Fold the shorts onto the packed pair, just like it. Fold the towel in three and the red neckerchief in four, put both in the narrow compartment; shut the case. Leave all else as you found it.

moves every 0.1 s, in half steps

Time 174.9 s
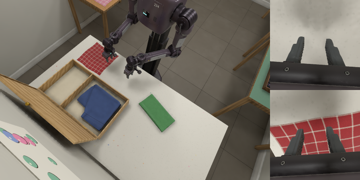C565 R465789457500600499434500425042e519732530 L512789417500600500434500425040e601733445

B505437510
B505439510
B505441510
B504444510
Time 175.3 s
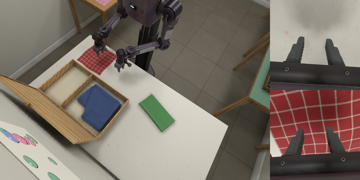C565 R444789470500600499436500423042e495732545 L493789431500600500437500423040e580733463

B504447509
B504450508
B504453508
B503456508
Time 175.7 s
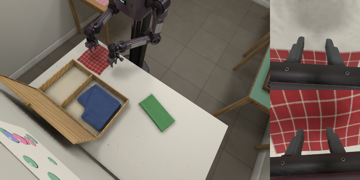C565 R428789480500600499438500421042e476732557 L477789443500600500439500421040e562733477

B503460507
B502465506
B502470505
B502474504
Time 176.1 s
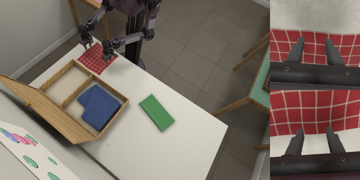C565 R417789486500600499440500420042e462732565 L467789450500600500440500420040e550733487

B502478503
B501483503
B501488502
B500493501
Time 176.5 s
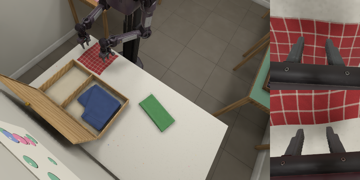C565 R410789490500600499440500420042e454732569 L460789454500600500441500419040e544733491

hold
hold
hold
hold
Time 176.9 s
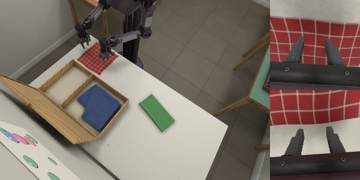C565 R410789490500600500440500420042e454732569 L461789454500600500441500419040e543733492

hold
R503506499 L504506500
R508514497500498500500 L507514499
R512524495 L511526496500498500500
